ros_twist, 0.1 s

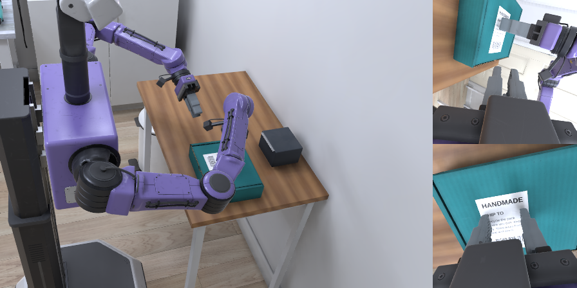R 520 21 82, 1 0 -100, 2 -100 0, 46. L 440 170 156, 19 -88 -42, 9 -41 91, 13. Base. Camera 17 -995 1151, 30 68 -67, 95 -29 13

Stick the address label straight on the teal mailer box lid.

right_twist: {linear: {x: -0.001, y: 0.001, z: -0.024}, angular: {x: 0.00, y: 0.00, z: 0.00}}
right_gripper: {position: 0.046}
left_twist: {linear: {x: 0.000, y: 0.000, z: 0.000}, angular: {x: 0.00, y: 0.00, z: 0.00}}
left_gripper: {position: 0.013}
cmd_vel: {linear: {x: 0.000, y: 0.000}, angular: {z: 0.00}}
